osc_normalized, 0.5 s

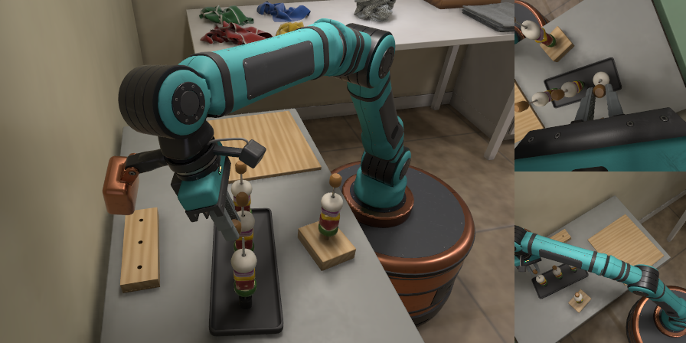R 478 725 215, -31 -2 -95, -5 100 -1, 20. Camera 397 1142 660, 8 -78 -63, -100 -9 0

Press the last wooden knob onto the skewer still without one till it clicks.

[-0.058, -0.005, -0.043, 0.000, 0.000, 0.000, 0.79]
